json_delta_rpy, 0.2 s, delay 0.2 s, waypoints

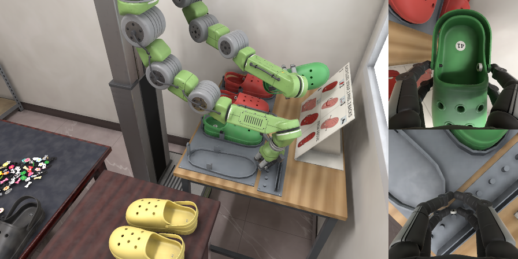R 541 -188 23, -24 20 -95, 66 75 0, 0, tips 18 -5 147, 18 8 146, -18 14 146, -18 -13 146. L 576 147 209, -7 88 -48, -32 44 84, 110, tips 18 76 141, 18 -50 150, -18 -41 148, -18 66 143. Base. Camera 571 -1011 898, -28 70 -66, 94 34 -3

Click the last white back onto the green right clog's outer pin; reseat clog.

{"right": {"position": {"x": 1.2, "y": -0.1, "z": 12.6}, "rotation": {"roll": 0.2, "pitch": -0.2, "yaw": 0.0}, "thumb": {"thumb_x": 0.0, "thumb_y": 3.3, "thumb_z": -1.5}, "index": {"index_x": 0.0, "index_y": -4.6, "index_z": -2.1}, "middle": {"middle_x": 0.0, "middle_y": -5.0, "middle_z": -1.5}, "ring": {"ring_x": 0.0, "ring_y": 5.1, "ring_z": -1.6}}, "left": {"position": {"x": -0.2, "y": -0.1, "z": 0.4}, "rotation": {"roll": 0.1, "pitch": -0.1, "yaw": 0.0}, "grip": 0.75, "thumb": {"thumb_x": 0.0, "thumb_y": -61.0, "thumb_z": 1.0}, "index": {"index_x": 0.0, "index_y": 71.0, "index_z": -26.0}, "middle": {"middle_x": 0.0, "middle_y": 60.6, "middle_z": -29.7}, "ring": {"ring_x": 0.0, "ring_y": -81.0, "ring_z": -21.0}}, "base": {"forward": 0.4, "left": -0.2, "turn_left": 0.0}}
